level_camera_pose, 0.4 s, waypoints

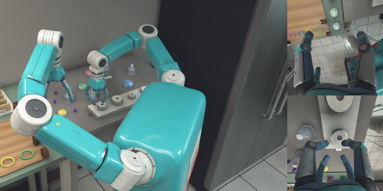R -134 951 1317, 0 100 0, -16 0 -99, 47, tips 0 -30 123, 30 0 124, 0 30 124, -30 0 123. L -255 722 1008, 0 100 0, 33 0 94, 126, tips 0 73 123, 73 0 123, 0 -73 123, -73 0 123. Base. Camera 1023, 5 57 82, 100 -10 0
R466738579500600500484500401047t500500500i500500500m500500500r500500500 L436681502500600500533500594126t500500500i500500500m500500500r500500500 B500500500

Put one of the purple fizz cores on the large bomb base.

R442745575500600500474500403047t500501500
